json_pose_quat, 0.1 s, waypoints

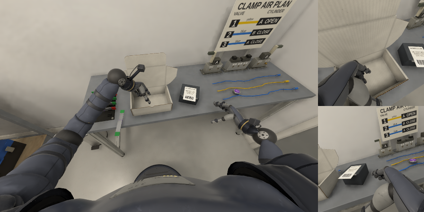R 402 -360 927, 46 68 -57, 88 -45 18, 96, tips 15 -12 123, 21 106 124, 4 106 125, -13 107 122, -28 104 102. L 524 0 967, -31 -50 -81, -94 5 33, 52, tips 15 -2 125, 15 -94 127, 7 -44 75, -10 -40 66, -22 -39 59. Camera 123 -10 1434, 58 -7 -81, -12 -99 0
{"right": {"position": [0.402, -0.360, 0.927], "rotation": [0.171, -0.732, -0.498, -0.431], "gripper": 0.096, "thumb": [0.015, -0.012, 0.123], "index": [0.021, 0.106, 0.124], "middle": [0.004, 0.106, 0.125], "ring": [-0.013, 0.107, 0.122], "little": [-0.028, 0.104, 0.102]}, "left": {"position": [0.524, 0.000, 0.967], "rotation": [0.304, 0.686, -0.657, 0.066], "gripper": 0.052, "thumb": [0.015, -0.002, 0.125], "index": [0.015, -0.094, 0.127], "middle": [0.007, -0.044, 0.075], "ring": [-0.010, -0.040, 0.066], "little": [-0.022, -0.039, 0.059]}}

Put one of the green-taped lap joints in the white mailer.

{"right": {"position": [0.401, -0.360, 0.927]}, "left": {"position": [0.511, 0.024, 0.983], "rotation": [0.277, 0.619, -0.732, 0.059], "gripper": 0.043, "thumb": [0.016, -0.010, 0.116], "index": [0.015, -0.090, 0.125], "middle": [0.006, -0.043, 0.075], "ring": [-0.010, -0.041, 0.066], "little": [-0.021, -0.039, 0.058]}}
